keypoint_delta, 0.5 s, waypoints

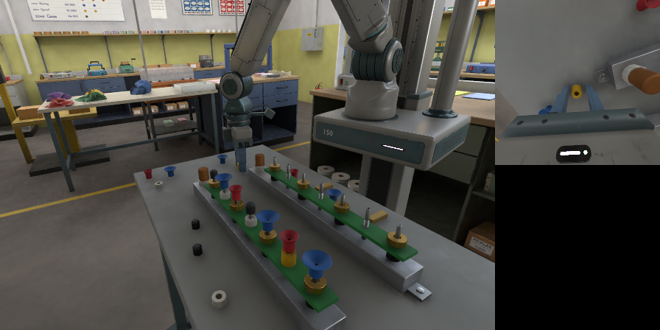R -31 311 725, 0 100 0, 24 0 -97, 34. Base. Camera 326, -1 40 92, 100 4 0

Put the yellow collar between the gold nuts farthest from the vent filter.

R500493499505501482496500518 B500500500
